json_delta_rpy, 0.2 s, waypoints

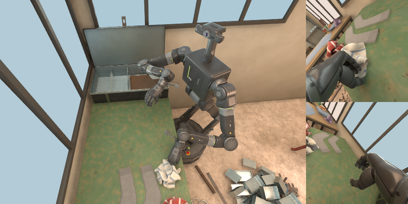R 402 6 1058, 33 12 -94, 88 33 35, 44, tips 15 17 124, 21 76 125, 4 77 125, -12 77 121, -28 79 110. L 429 332 817, 6 3 -100, -80 -59 -7, 22, tips 14 -11 125, 21 -50 125, 4 -47 125, -12 -47 122, -27 -49 109. Base. Camera 719 642 1933, -29 -57 -77, -89 45 0

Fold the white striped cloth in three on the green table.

{"right": {"position": {"x": 0.5, "y": 0.5, "z": -0.1}, "thumb": {"thumb_x": -0.2, "thumb_y": -0.2, "thumb_z": 0.2}, "index": {"index_x": -0.2, "index_y": -0.3, "index_z": -0.1}, "middle": {"middle_x": 0.0, "middle_y": -0.1, "middle_z": 0.0}, "ring": {"ring_x": 0.0, "ring_y": 0.1, "ring_z": 0.0}, "little": {"little_x": 0.2, "little_y": 0.6, "little_z": -0.6}}, "left": {"position": {"x": 0.1, "y": 1.5, "z": -4.7}, "rotation": {"roll": 0.6, "pitch": -0.4, "yaw": 0.0}, "grip": 0.06, "thumb": {"thumb_x": 0.7, "thumb_y": -8.0, "thumb_z": -0.3}, "index": {"index_x": 0.0, "index_y": 1.7, "index_z": -0.3}, "middle": {"middle_x": 0.0, "middle_y": 0.7, "middle_z": -0.2}, "ring": {"ring_x": 0.0, "ring_y": 0.1, "ring_z": 0.0}, "little": {"little_x": 0.0, "little_y": -0.4, "little_z": -0.1}}}
